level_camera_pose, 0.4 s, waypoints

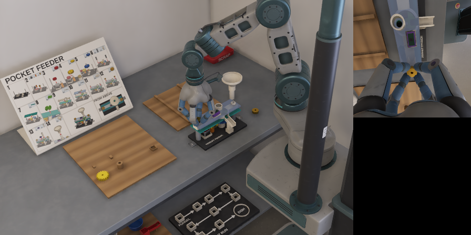R -7 1043 1296, 0 100 0, -25 0 -97, 19, tips 0 -19 156, 19 0 157, 0 18 157, -19 0 156. Base. Camera 1148, -5 62 78, 100 8 0
R498761574500600500475500403019t500500500i500500500m500500500r500500500 B500500500

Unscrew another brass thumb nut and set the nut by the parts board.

R499760574500600500561500421004t500506498i490500495m500490495r509500496
